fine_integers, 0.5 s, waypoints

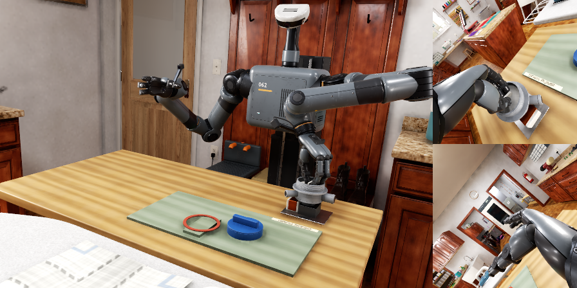R 494 -260 337, 57 82 5, 81 -58 8, 96, tips 17 -13 122, 29 106 123, 6 107 125, -18 107 121. L 415 267 106, 4 -1 -100, -31 -95 0, 8, tips 17 -37 122, 25 -64 124, 6 -59 123, -14 -43 57. Base. Camera 1419 617 455, -80 -55 -24, -58 81 6
49397,-25968,33723,-15824,-9072,-17358,9600,1685,-1271,12193,2906,10597,12349,560,10701,12461,-1797,10680,12108,41466,26699,10617,30986,-4899,701,831,1720,-3690,12230,2508,-6411,12407,560,-5931,12334,-1357,-4305,5659,0,0,0

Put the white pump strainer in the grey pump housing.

49441,-25957,33712,-15831,-9072,-17351,9600,1682,-1267,12195,2905,10594,12351,560,10697,12462,-1797,10676,12109,41462,26748,11888,30980,-4906,666,1441,1607,-3145,12344,2493,-6099,12406,560,-6166,12412,-1344,-4266,5658,2,0,-2
